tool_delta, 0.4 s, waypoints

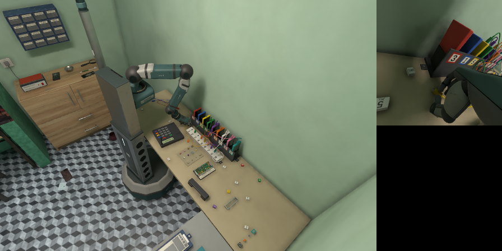R -7 1240 1178, 3 99 17, 98 0 -18, 3, tips 18 34 105, 18 60 106, 6 44 73. Base. Camera 1249, 1 73 69, 100 -1 0

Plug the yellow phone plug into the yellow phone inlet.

R502500501500500500503t500498501i500502501m499494504 B500500500
